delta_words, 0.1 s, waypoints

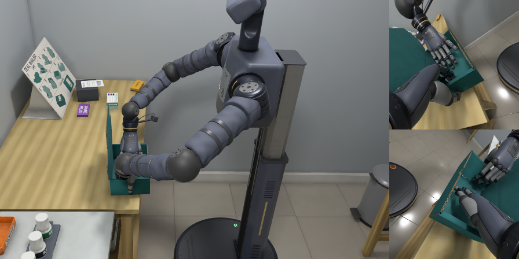R -188 1071 1379, -2 99 17, 10 17 -98, 30, tips 56 104 74, 26 143 97, 4 154 102, -18 145 97, -40 123 85. L -178 1043 1178, 0 100 0, 17 0 -99, 39, tips 15 -29 124, 21 -82 125, 4 -84 125, -13 -81 122, -28 -73 109. Base. Camera 1880, 4 54 84, 100 -7 0

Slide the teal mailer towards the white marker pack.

R down 7 away 5 tipaway 2 close 14t500500500i501499501m500485514r500499501 L left 1 up 1 tipaway 1 close 2t500498500i500500500m500500500r500502500l500501500 B500500500
